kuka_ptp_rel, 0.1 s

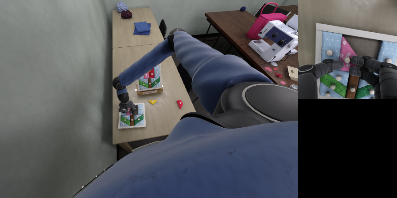R joints 74 29 -116 107 -61 -22 -84, 579 -98 23, -1 0 -100, -35 -94 0, 14, tips 0 -21 158, 15 18 160, -15 15 159. Torso joints 902. Base. Head -30 58. Camera 118 -40 928, 46 -26 -85, -50 -87 0

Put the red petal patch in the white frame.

PTP_REL {A1 0.79, A2 0.92, A3 0.23, A4 1.51, A5 -0.73, A6 0.19, A7 0.57}
GRIP(19.7)
